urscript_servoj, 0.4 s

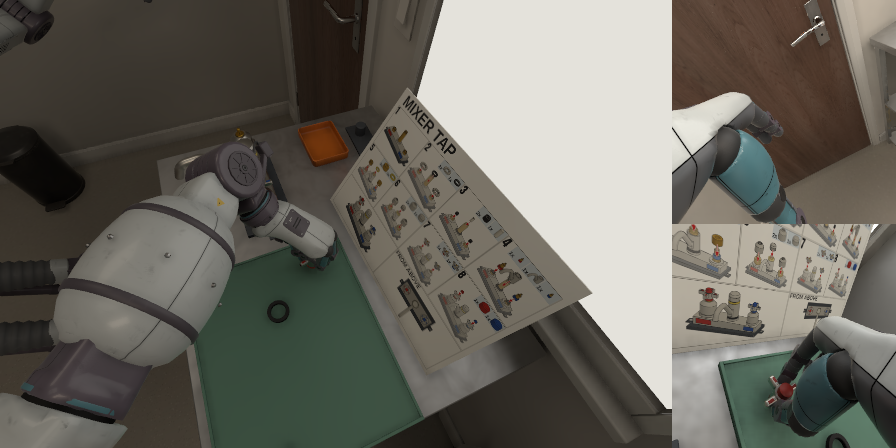R joints 144 58 -107 111 61 -90 100, 769 -350 42, 1 0 -100, 68 -73 0, 6, tips 21 40 152, 27 77 154, 9 56 78. L joints 91 67 -19 108 69 -97 24, 706 475 205, 0 0 -100, -100 0 0, 119, tips 22 14 152, 30 -130 154, 6 -130 154. Torso joints 274. Base. Camera 691 -611 618, 23 47 -85, 91 -41 2
servoj([2.5060, 1.0184, -1.8749, 1.9451, 1.0583, -1.5757, 1.7532]) # right
rq_move(243) # right
set_thumb([0.021, 0.040, 0.152]) # right
set_index([0.027, 0.077, 0.154]) # right
set_middle([0.009, 0.056, 0.078]) # right
servoj([1.5955, 1.1647, -0.3329, 1.8851, 1.2052, -1.6938, 0.4232]) # left
rq_move(0) # left
set_thumb([0.022, 0.014, 0.152]) # left
set_index([0.030, -0.130, 0.154]) # left
set_middle([0.006, -0.130, 0.154]) # left
set_torso([0.274])
set_base([0.000, 0.000, 0.0000])

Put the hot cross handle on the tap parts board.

servoj([2.4917, 1.0190, -1.8764, 1.9470, 1.0440, -1.5675, 1.7633]) # right
rq_move(255) # right
set_thumb([0.026, 0.070, 0.140]) # right
set_index([0.029, 0.046, 0.140]) # right
set_middle([0.009, 0.055, 0.078]) # right
servoj([1.5962, 1.1634, -0.3343, 1.8838, 1.2040, -1.6940, 0.4227]) # left
set_base([0.000, 0.000, 0.0003])
